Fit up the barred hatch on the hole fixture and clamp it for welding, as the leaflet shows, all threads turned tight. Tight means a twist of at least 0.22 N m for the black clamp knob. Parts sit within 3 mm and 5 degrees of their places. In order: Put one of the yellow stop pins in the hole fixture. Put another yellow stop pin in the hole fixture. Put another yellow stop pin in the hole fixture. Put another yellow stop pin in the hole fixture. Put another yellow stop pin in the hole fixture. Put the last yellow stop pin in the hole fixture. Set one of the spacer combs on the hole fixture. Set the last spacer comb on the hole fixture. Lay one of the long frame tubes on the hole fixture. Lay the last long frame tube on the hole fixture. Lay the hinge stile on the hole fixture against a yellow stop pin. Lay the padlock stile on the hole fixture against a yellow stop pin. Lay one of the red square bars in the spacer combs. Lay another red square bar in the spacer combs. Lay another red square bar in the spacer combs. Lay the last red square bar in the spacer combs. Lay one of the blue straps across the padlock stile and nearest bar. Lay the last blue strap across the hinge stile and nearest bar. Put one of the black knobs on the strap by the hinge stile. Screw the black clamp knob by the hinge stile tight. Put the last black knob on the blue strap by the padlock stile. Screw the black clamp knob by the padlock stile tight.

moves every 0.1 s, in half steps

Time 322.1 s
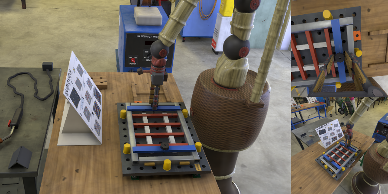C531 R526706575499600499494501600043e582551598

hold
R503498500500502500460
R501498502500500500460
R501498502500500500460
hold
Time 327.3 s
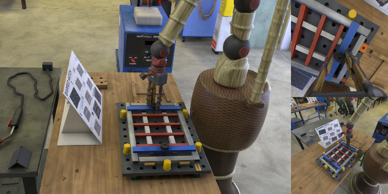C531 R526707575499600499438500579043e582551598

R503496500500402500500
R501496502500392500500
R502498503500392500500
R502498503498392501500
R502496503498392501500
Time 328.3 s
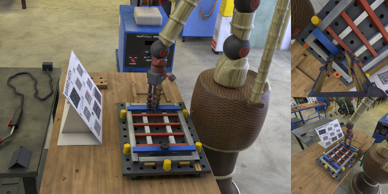C531 R526707575500600499455499411043e582551598

R502496503500392500500
R502498503498392501500
R501498502498392501500
R501496502501392502500
R501496502501392502500
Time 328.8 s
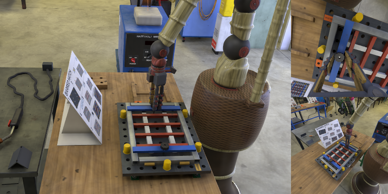C531 R526707575499600499553500415043e582551598

R501498502500392500500
R501498502500392500500
R502496503500392500500
R502496503498392501500
R501496502498392501500
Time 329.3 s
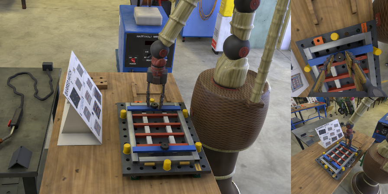C531 R526707575499600499600501501043e582551598

R503498500500392500500
R503498500501392502500
R501498502501392502500
R502496503500392500500
R502496503498392501500
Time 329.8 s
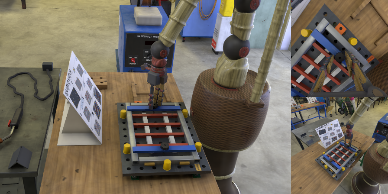C531 R526707575499600500551501586043e582551598

R502496503498392501500
R503496500500418500500
R503498500500460500500
R501498502
hold
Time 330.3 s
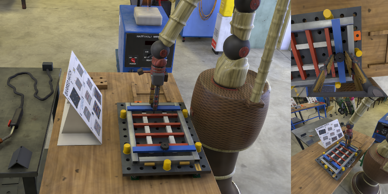C531 R526707575499600499494501600043e582551598

R502496503500502500460
R502496503500500500460
R501496502500500500460
R501498502
hold
R502498503500500500460
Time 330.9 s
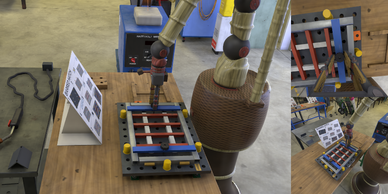C531 R526707575499600500495500600035e582551598

R503496500
hold
hold
hold
R503496500498524501500
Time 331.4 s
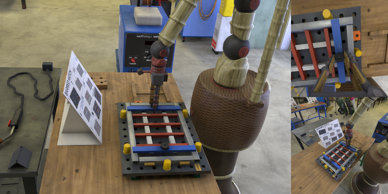C531 R526707575499600500495500600034e582551598

R501496502500568500500
R501496502500598500500
R501496502500608500500
R501496502500610500500
R501496502500610500500
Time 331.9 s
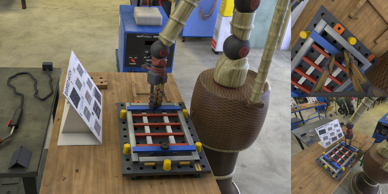C531 R526707575499600500571501570034e582551598

R501496502500610500500
R501496502500608500500
R501496502500608500500
R501496502500608500500
R501496502500608500500
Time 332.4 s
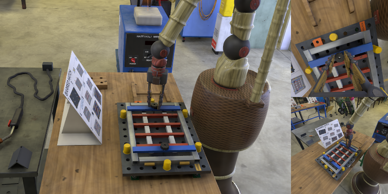C531 R527707575499600500597501475034e582551598

R501496502499608498500
R501496502499608498500
R501496502500608500500
R501496502497608500500
R501496502497610500500
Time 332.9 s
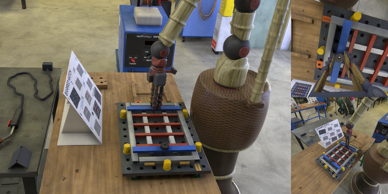C531 R527707575499600500530500404034e582551598

R501496502500608500500
R501496502498608501500
R501496502498608501500
R501496502498608501500
R501496502498608501500
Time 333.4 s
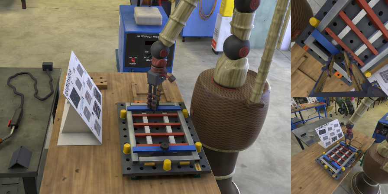C531 R527707575499600500434499425034e582551598

R501496502498608501500
R501496502498608501500
R501496502498608501500
R501496502500608500500
R501496502500610500500
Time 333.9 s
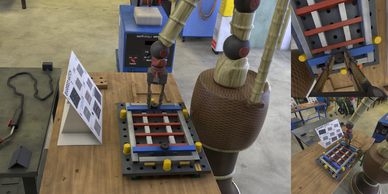C531 R526707575500600500402500518034e581551598

R503496500500610500500
R503496500500608500500
R503496500500582500500
R503496500500540500500
hold
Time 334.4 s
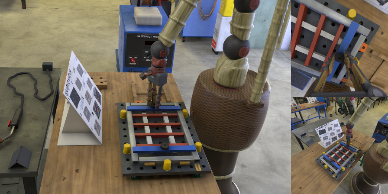C531 R526707575499600499444500583034e582551597

hold
R503496500500500500510
R503496500500500500509
hold
hold
hold
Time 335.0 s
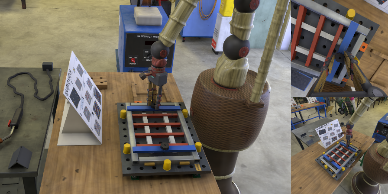C531 R527707575499600499445500583040e582551597

hold
R501498504500490500500
R501498504498454501500
R502498503498414501500
R504496502500396500500
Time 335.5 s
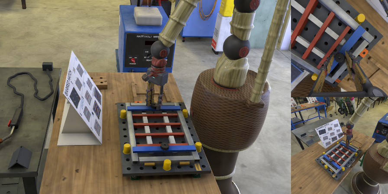C531 R526707575499600499420500560043e582551598

R504496502500392500500
R501496502500392500500
R501498504500392500500
R501498504500392500500
R502496503500392500500
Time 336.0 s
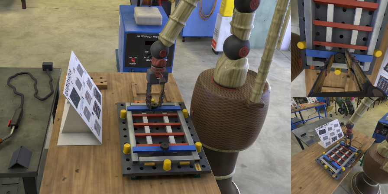C531 R526707575500600499407499463043e582551598

R501496502498392501500
R501496502498392501500
R502498503500392500500
R502498503501392502500
R501498502500392500500
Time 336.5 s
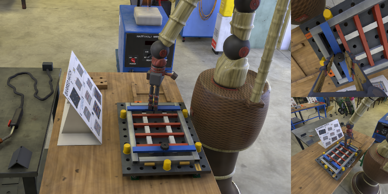C531 R526707575499600499484499401043e582551598

R501496502500392500500
R501496502500392500500
R502496503498392501500
R501498502498392501500
R501498502501392502500
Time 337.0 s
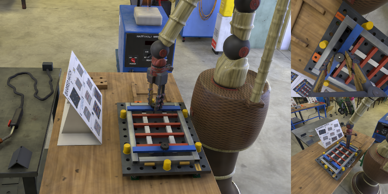C531 R526707575500600499576500435043e582551598

R501496502501392502500
R501496502500392500500
R501498502500392500500
R501498502500392500500
R502496503498392501500
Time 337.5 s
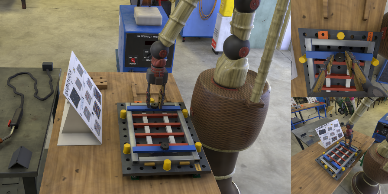C531 R526707575500600500595500531043e582551597

R504496502498392501500
R504496502500392500500
R501498502501392502500
R501498502498392501500
R503496500500400500500
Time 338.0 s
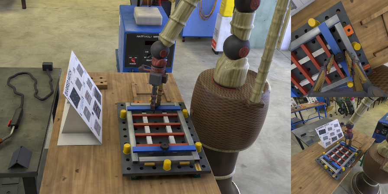C531 R526707575499600499523501597043e582551598

R501496502500438500500
R501496502500478500500
hold
R502496503498500501460
R502498503498500501460
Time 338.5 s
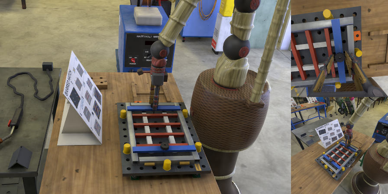C531 R526707575499600499494501600043e582551598

R502498503500500500460
hold
R501496502500500500462
hold
hold
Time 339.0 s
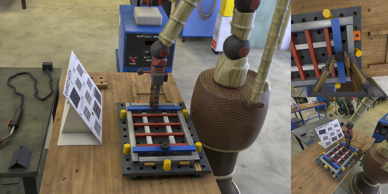C531 R527707575499600499494501600034e582551598

hold
R501496502500508500500
R500496500500546500500
R500496500500586500500
R500496500500604500500
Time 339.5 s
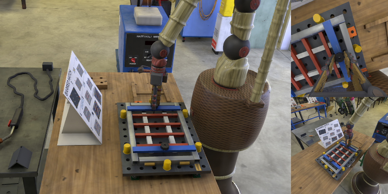C531 R527707575499600499527501596034e582551598

R500496500500608500500
R500496500500610500500
R501496502500610500500
R501496502500608500500
R501496502500608500500
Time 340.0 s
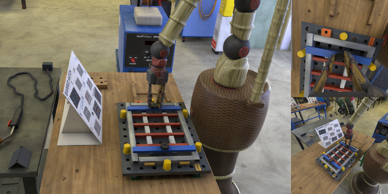C531 R527707575499600499596501527034e582551598

R501496502500608500500
R501496502500608500500
R501496502499608498500
R501496502499608498500
R501496502499608498500
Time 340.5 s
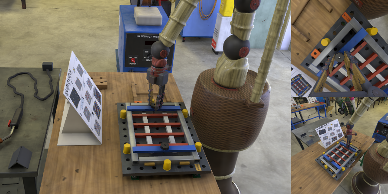C531 R526707575499600500573500432034e582551598

R501496502499608498500
R501498502499608498500
R501498502497608500500
R501498502498608501500
R502498503498608501500
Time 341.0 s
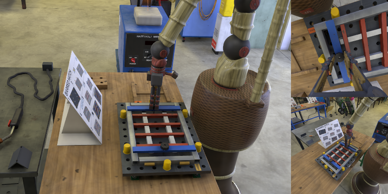C531 R526707575499600500480500402034e581551597

R502498503498608501500
R501498502498606501500
R503498500498608501500
R503496500498604501500
R503496500498588501500
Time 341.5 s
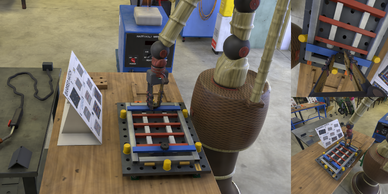C531 R526707575499600500407499464034e582551597

R503496500498570501500
R503496500498564501500
R503496500500562500500
R503496500500562500500
R503496500498564501500
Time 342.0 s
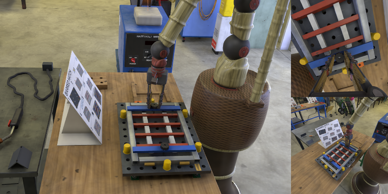C531 R526707575499600500403499523034e582551597

R502496503498566501500
R502496503500566500500
R502496503499564498500
R501496502500558500500
R502498503500538500500
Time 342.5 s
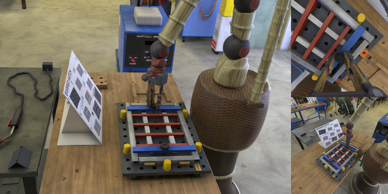C531 R526707575500600499430500572034e581551598

R504498502
hold
hold
R504498502500504500512
hold
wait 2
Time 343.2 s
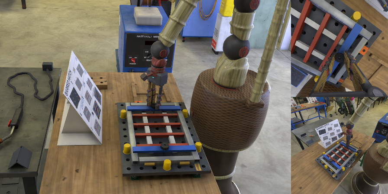C531 R526707575499600499434500575034e582551598

hold
hold
hold
hold
R501494502
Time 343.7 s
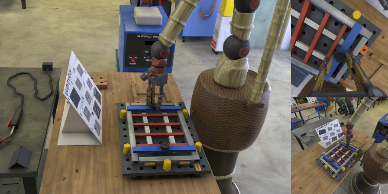C531 R527707575499600499435500576046e581551598

R501488502
R501474502
R503452500500498500500
R505432489500490500540
R509418471500478500540
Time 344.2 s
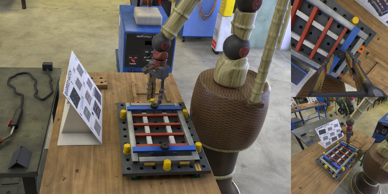C531 R527696573499600499431500572046e588547600

R513414456500468500540
R515418448500464500540
R514426446499462498540
R514428446500462497539
R514436454500466497500
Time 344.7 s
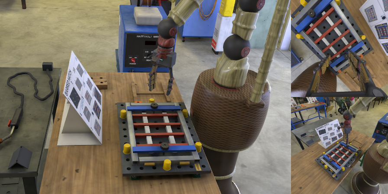C531 R531675558499600500411499546072e601540601

R512446462499472498500
R509460474497480500500
R505476487499488498500
R504490495
R502496499500498500500
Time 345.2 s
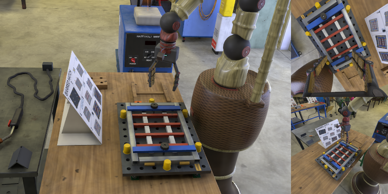C531 R532669553499600500406500533090e604539601

hold
hold
hold
hold
hold
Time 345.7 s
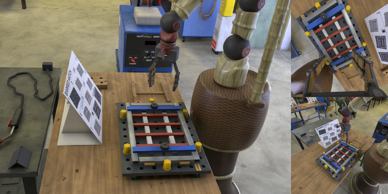C531 R532668553499600500406499533090e604539601

hold
hold
hold
hold
hold
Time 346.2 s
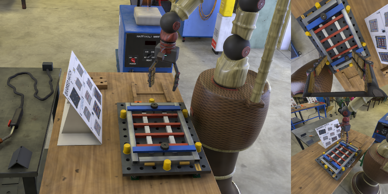C531 R532669553499600500406499533090e604539601

done
